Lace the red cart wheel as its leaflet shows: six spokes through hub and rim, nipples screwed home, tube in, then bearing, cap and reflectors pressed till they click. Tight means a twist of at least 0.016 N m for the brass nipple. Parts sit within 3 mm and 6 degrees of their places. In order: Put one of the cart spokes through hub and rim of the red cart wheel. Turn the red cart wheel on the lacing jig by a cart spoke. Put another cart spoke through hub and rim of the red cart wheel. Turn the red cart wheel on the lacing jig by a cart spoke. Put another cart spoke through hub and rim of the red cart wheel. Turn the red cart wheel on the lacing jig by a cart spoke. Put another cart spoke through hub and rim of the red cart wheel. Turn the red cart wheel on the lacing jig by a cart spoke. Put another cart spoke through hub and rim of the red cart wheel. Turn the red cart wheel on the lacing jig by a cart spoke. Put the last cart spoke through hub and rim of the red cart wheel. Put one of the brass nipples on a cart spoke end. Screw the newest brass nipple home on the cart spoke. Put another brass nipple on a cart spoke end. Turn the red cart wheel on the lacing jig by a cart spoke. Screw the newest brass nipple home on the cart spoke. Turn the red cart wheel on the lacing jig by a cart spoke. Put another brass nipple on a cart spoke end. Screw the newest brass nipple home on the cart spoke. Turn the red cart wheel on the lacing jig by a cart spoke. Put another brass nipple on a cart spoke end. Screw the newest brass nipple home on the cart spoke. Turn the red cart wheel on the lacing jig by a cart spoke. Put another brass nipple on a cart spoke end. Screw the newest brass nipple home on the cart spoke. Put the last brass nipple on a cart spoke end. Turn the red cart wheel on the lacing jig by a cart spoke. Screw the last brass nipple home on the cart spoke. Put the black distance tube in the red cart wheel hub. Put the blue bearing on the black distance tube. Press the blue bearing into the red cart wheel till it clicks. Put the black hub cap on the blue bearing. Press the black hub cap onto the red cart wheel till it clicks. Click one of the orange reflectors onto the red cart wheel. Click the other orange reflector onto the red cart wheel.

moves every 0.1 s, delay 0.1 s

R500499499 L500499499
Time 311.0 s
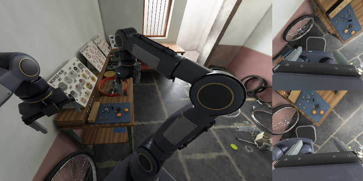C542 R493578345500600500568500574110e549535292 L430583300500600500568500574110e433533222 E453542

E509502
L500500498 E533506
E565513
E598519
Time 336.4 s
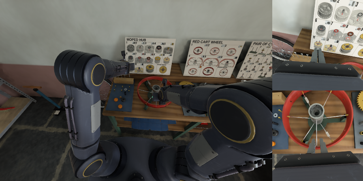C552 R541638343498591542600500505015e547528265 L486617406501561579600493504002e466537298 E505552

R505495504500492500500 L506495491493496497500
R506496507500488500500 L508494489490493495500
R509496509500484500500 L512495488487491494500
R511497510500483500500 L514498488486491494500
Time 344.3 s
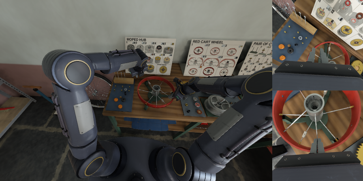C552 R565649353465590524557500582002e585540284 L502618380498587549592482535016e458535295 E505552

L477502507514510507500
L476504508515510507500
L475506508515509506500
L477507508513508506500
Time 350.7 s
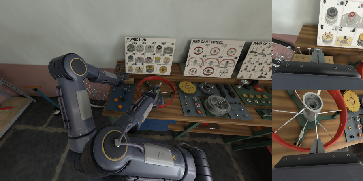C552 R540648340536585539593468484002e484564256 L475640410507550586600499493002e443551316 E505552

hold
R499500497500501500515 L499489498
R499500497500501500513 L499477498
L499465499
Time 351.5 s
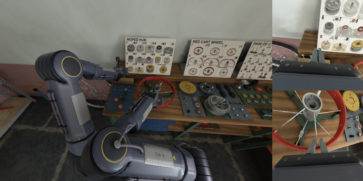C552 R540643340533586539594469488015e487560255 L476622409504554584600498496002e452540304 E505552

R505481503499493502500 L508485493494495497500
R504491504499493502500 L507490493495496497500
R504495505499492502500 L506494494495495497500e503497495
R504495504500492502500 L507494494494495497500e491498499
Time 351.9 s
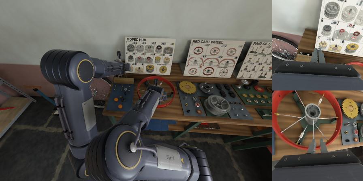C552 R541638342527587540596471497015e495551256 L479618406502560580600494502002e460537298 E505552

R506496505499491503500 L509495491492495496500e483500502
R508497507498487504500 L511495488489493495500
R510497509498483505500 L515495488487491494500
R511497510498482505500e552472519 L518498487486490493500
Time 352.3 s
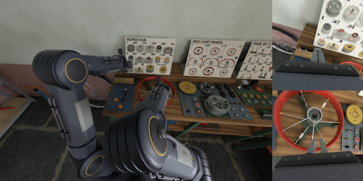C552 R545636346513590542596477518015e511539262 L484615402498572569598487516002e454537299 E505552

R510497510498482505500e550479519 L518502488486491493500
R509498510498482505500 L518503489486491493500
R509498510498482505500 L518505490486490494500
R510497509498482505500 L518507490486490494500
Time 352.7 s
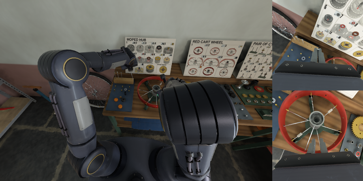C552 R549636351495591540588485544015e533532270 L492617398498586552593483533002e455540304 E505552

R510496509498482505500 L519508490486491493500
R510497509498482505500 L519508490486490493500
R509498510498482505500 L519508490486490493500
R509499510498482505500e522507522 L519508490487491493500
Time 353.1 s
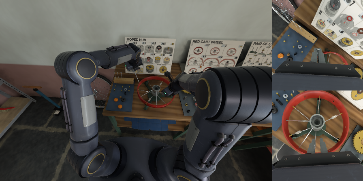C552 R553635355480592534576492565015e549531278 L499620394500594535586482548002e459545310 E505552

R507503510498484505500e515510525 L518508491487491494500
R503511511498485505500 L517509491486490494500
R498518512499488504500 L518509491486490493500
R492524509 L519508490487491493500
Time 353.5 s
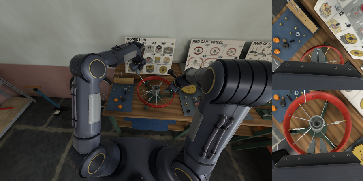C552 R555640360465591524557500582015e554536289 L508625390507599513575486565002e463551317 E505552

R491521505500499500500 L518508490487491493500
R495510502 L518509490486491494500
L518512490486490494500
L518515490487491494500
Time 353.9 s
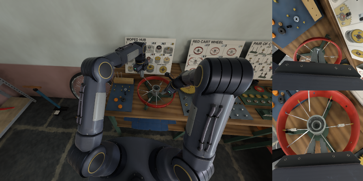C552 R552645362465591524556500583015e554539294 L516629386516599494563494577002e467559323 E505552

L515516490490493494500
L512515491493495496500
L509511492496496498500
hold
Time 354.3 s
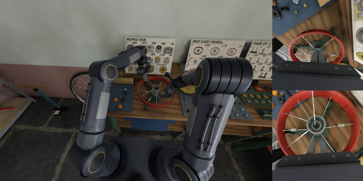C552 R552645362465591524556500583015e554539294 L522635383523596484557500582002e468564326 E505552

L501500498500500499500
hold
hold
R498499500 L501500498
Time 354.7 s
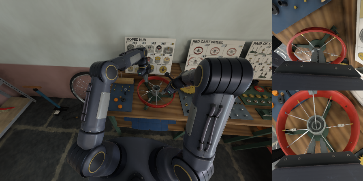C552 R552645362465591524556500583015e554539294 L523636382524596484556500583002e468564326 E505552

R496498502 L503501497
R494497503 L503501496
R495497502 L502501496
R497498501 L502500497
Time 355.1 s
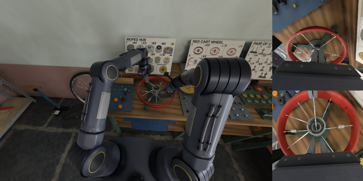C552 R551645363465591524556500583015e553539294 L524637381524596484556500583002e469563326 E505552

L503500498
L503500497
L503500496
L503500496
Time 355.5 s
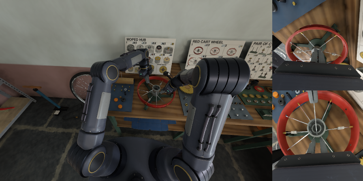C552 R550645364465591524556500583015e553539294 L525637380524596484556500583002e469563326 E505552

L504501496
hold
hold
hold
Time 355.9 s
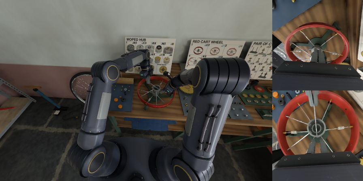C552 R550645363465591524556500583015e553539294 L526638380524596484556500583002e470563325 E505552

L505502495499500499500
L512505491
L516506488499500498500
L516506488499501498500
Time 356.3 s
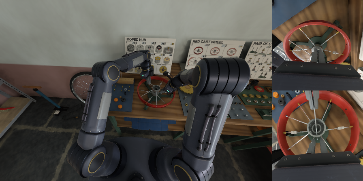C552 R550645363465591524556500583015e553539294 L530639377525595483556500583002e471564325 E505552

L512504491499501498500
L507502494499500499500
L503501497
L501500498
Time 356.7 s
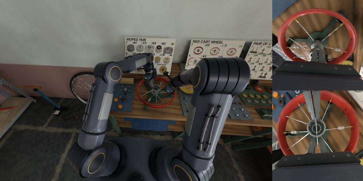C552 R550645364465591524556500583015e553539294 L534641375526595482557500582002e473564325 E505552

hold
R500500499500500500485
hold
R499499499
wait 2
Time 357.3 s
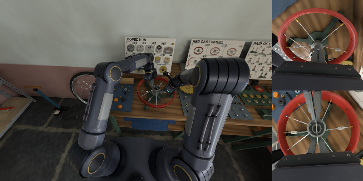C552 R550645364465591524556500583003e553539294 L534641375526595481557500582002e473564325 E505552

hold
L501500498500500500515
L501500498500500500514
hold
hold
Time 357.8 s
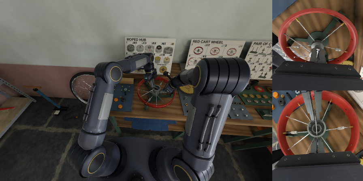C552 R550645364465591524556500583002e553539294 L535641374526595481557500582017e473564325 E505552

R501499498 L498498500
R504501496 L489482504502501500500
R509502492 L479465509505503502500
R514503489502501498500e506497496 L476465508509506504500
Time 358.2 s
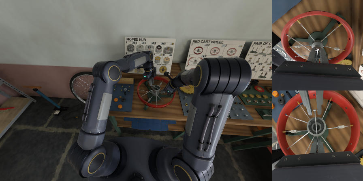C552 R552645362465591524556500583002e554539293 L530633376525596484558498581016e471561323 E505552

R518505486504501497500e507496493 L478474504512508506500
R520504485506501496500 L479482501514509507500
R520504486505501496500 L481487500515510507500
R515503489503501498500 L482489499515510507500
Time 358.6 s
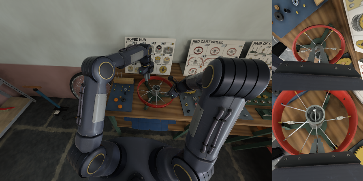C552 R562648356470590531558491581002e559536289 L520624378513599504571488569016e467551316 E505552

R511502492 L482489500514509508500
R507501494 L481489500514509508500
R505501495 L481489500514509507500
R503500496 L481490500515509507500
